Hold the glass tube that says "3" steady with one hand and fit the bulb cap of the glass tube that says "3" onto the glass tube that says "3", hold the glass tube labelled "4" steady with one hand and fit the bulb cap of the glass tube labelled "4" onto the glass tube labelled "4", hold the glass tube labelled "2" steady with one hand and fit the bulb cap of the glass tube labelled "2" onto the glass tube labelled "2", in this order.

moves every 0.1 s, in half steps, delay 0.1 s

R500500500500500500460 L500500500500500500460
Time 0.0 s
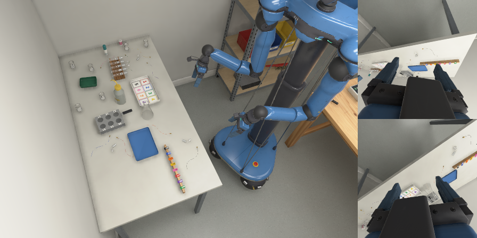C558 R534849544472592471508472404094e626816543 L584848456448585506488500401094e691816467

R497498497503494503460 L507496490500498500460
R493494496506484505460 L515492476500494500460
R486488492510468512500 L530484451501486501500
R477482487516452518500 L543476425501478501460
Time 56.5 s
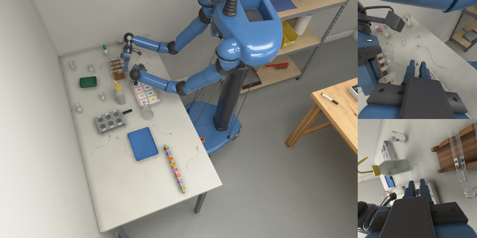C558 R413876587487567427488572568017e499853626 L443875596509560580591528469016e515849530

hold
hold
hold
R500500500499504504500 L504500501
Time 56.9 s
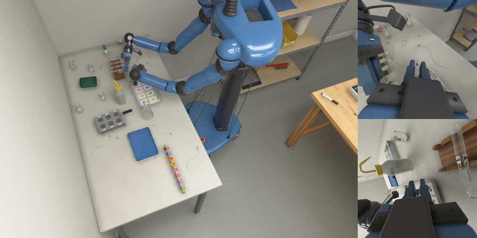C558 R413876587487566426489573568017e499853626 L443875596509560580591528469016e515849530

R500500500499508510500 L507500501
R500500500499514513500 L510500501
R499498499498520517500 L510500501
R500498500496520519500 L507500501
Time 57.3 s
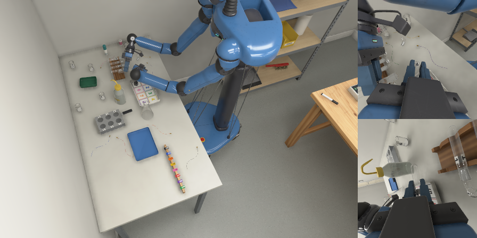C558 R413876587473564428489573568017e506858625 L444875596509560580591528469016e516850530

R500498503496518516500 L503498500
R499498501497510509500
hold
hold
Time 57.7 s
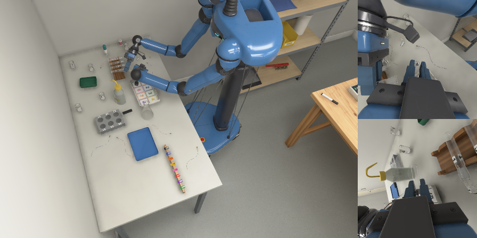C558 R413876587463560429489573568017e512861625 L445875596509560580591528469016e516850530

R500500500500500500500
hold
hold
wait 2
L497500500499502499500
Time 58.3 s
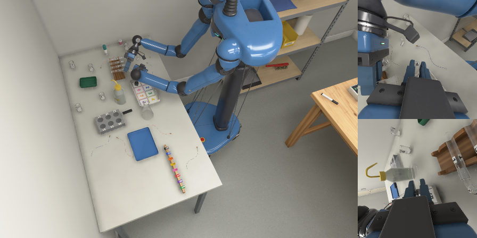C558 R413876587463560429489573568017e512861625 L444875596509560580591528469016e516850530

L493498502500504497500
L489498503500504497500
L487498502500504497500
L487498499
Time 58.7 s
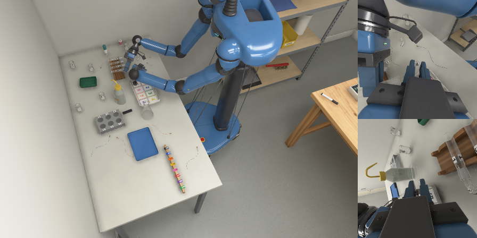C558 R413876587463560429489573568017e512861625 L442875596513560579590526466016e512847531

L489498498
L489498498
L489498498
L489500498
